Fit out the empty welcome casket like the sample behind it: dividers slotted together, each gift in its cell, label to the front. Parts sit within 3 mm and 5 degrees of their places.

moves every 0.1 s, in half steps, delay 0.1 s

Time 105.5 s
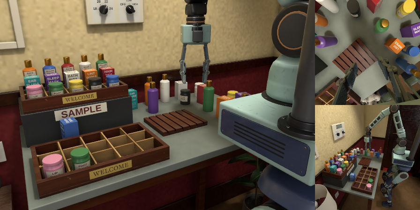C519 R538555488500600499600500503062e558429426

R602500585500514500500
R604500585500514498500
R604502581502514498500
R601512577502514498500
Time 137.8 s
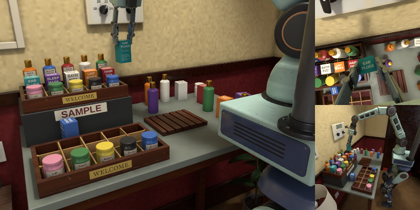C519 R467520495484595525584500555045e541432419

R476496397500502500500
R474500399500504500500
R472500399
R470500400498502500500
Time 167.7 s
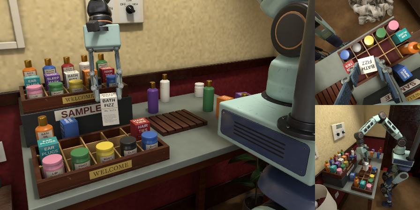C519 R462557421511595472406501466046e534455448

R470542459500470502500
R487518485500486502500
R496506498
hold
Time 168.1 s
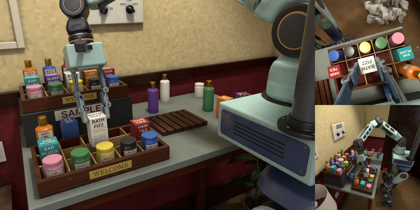C519 R458562415515595474412500452046e526461447

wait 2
R500498500
hold
R500498500
hold
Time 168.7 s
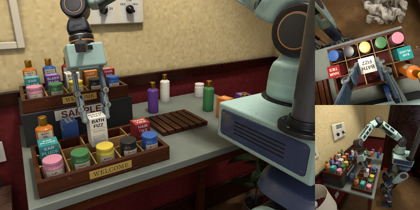C519 R457562415514596474412500453046e527461447

R500498500
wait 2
R500514500500498500500
R500530498
R502542498
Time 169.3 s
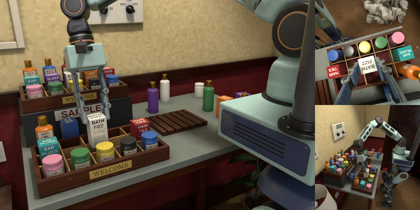C519 R457565415514596474412500452046e526462447

R502544498
R500534500
R500522500
R500512502
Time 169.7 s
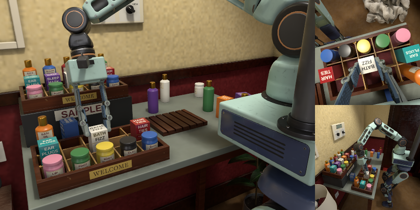C519 R458573415514595474412500452046e524466448

R500504500500500500506
R500500500
hold
hold
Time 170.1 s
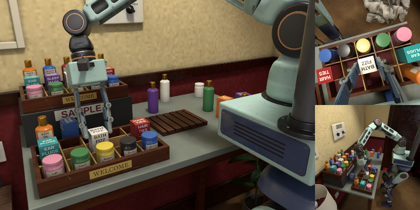C519 R458573415514595474412500452052e524466448

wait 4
R500502500
hold
hold
hold
R500480500
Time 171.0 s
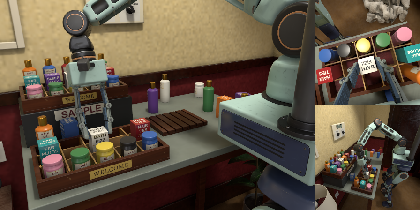C519 R458574415514595474412500452052e524466448

R500460500
R500460500
R502472502
R513486509502506500500
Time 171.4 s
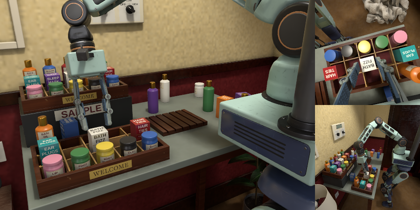C519 R458566415514596474412500452052e526462447

R532494521502514500500
R560498540504526502500
R584500559506536503509
R604500569506544503500e605444511
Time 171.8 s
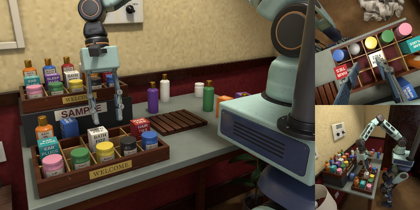C519 R470565424508597475405500469052e539453449

R610500569506546501500
R610500567506546501500
R610500567508546499500
R609500571508546497500
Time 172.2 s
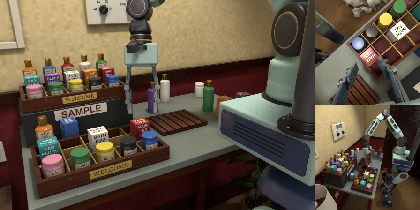C519 R495566439498598479400499505061e562441446

R609500573506546497500
R609500573506546497500
R609500573506546497500
R609500573507546495500
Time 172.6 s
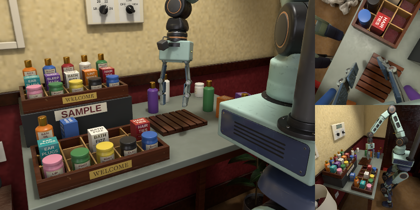C519 R519565455493599486408499540061e578433438

R609500573507546495500
R611500574507546495500
R611500574507548493500
R611500576507548493500
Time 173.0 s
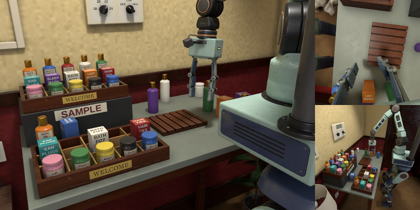C519 R543566471493599493429500570061e587431433

R609500575507546493500
R609498575505546492500
R607500573503546492500
R605500571503544490500
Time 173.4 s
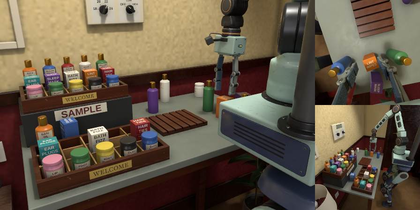C519 R567565488495600498458500591061e593432433

R594502564503540490500
R570506547503530494500
R541510528502518496500
R519508512502508496500
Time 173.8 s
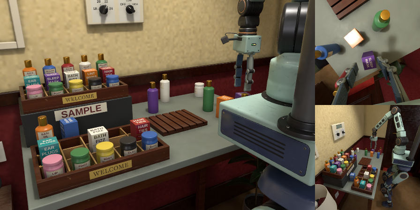C519 R583567498499600499480500598061e597435437

R504502504
hold
hold
R498516500
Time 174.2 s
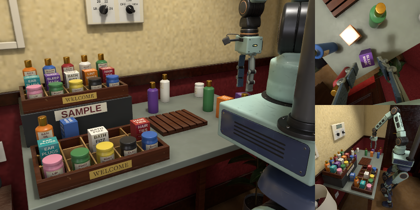C519 R584567499500600500481500598061e596435438

R498532500
R496540498
R496536498
R498520498500502500500
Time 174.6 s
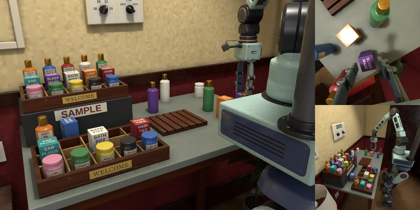C519 R583575498500600500481500598061e596439442

hold
hold
R500500500500500500480
hold
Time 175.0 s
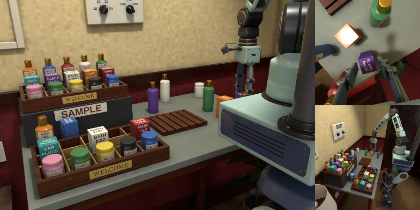C519 R583575498500600500482500598060e596439443

hold
hold
hold
hold
R500478500500500500497
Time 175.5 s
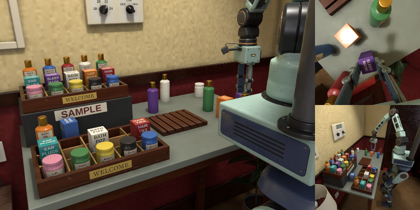C519 R583575498500600500482500598043e596439443

R500452500
R496418500
R486396497500498500500
R459400488
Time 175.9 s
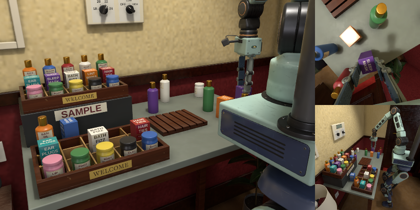C519 R583562498500600500482500598042e594432433

R428420481500496500500
R398456472500494500500e467482472
R383484466498494500500e467492491
R375498461498494500500
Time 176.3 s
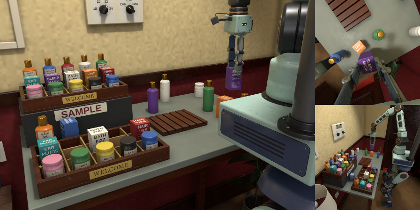C519 R565548493500600501478499598042e586427425

R375502461500494502500
R378500457500492502500
R382500454500492502500
R383500448500494502500
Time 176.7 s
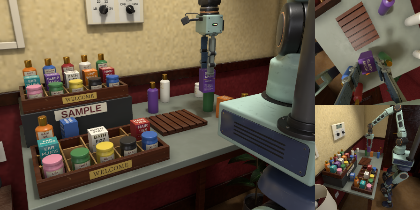C519 R538548484501600500473500596042e577427426

R385500442500494502500
R388500438500492502500
R390500435500492502500
R394500433500494502500
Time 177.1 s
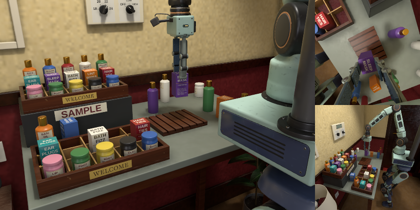C519 R513548471500600501468499595042e568427427

R397500429498494500500
R399500425498494500500e454514513
R399502421500494502500e451516511
R402500418500492502500
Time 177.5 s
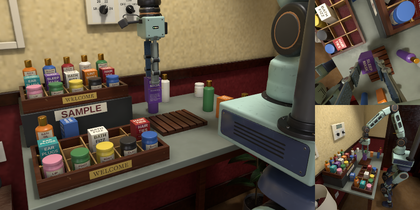C519 R490548455501600500464500593042e556431429

R402500416500492502500
R406500412500494502500
R407500408500494502500
R411500406500492502500
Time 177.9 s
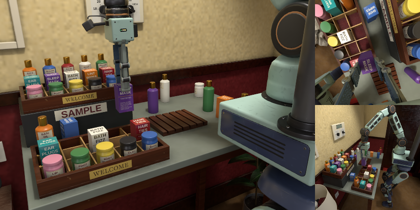C519 R469548436501600501459500591042e542435428

R413500405500492502500
R419500405500494502500
R427502410498494502500
R448508434
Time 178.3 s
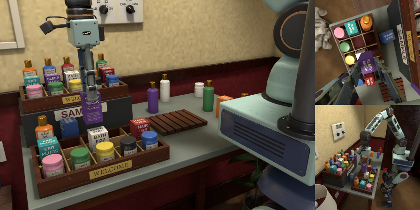C519 R450548415501600501454500589042e527442423

R470518461500498502500
R486540482
R495560493
R500558500
